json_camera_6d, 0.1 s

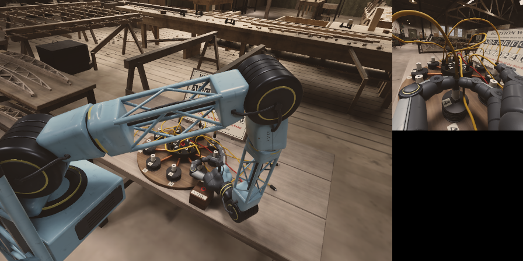R 19 125 982, -50 -50 71, 87 -25 43, 5, tips 0 -17 157, 30 95 176, 0 11 160, -30 99 175. Base. Camera 1621, 6 -82 -56
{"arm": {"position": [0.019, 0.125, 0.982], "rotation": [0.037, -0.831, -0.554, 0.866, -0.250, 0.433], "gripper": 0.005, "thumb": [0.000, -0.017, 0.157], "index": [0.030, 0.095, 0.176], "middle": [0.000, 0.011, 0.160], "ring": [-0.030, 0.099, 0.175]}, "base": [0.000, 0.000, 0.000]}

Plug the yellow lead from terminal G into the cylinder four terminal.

{"arm": {"position": [0.019, 0.125, 0.982], "rotation": [0.036, -0.831, -0.555, 0.866, -0.251, 0.432], "gripper": 0.000, "thumb": [0.000, -0.016, 0.155], "index": [0.030, 0.111, 0.167], "middle": [0.000, 0.008, 0.155], "ring": [-0.030, 0.115, 0.165]}, "base": [0.000, 0.000, 0.000]}
